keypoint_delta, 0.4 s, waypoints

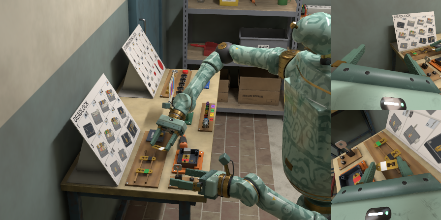R -25 914 1547, -47 53 -70, -83 -1 55, 60. L 45 788 1145, -91 7 41, 41 30 86, 110. Base. Camera 966, 0 44 90, 100 1 0

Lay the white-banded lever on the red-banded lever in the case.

R571502455408493545467494574 L500500500 B500500500
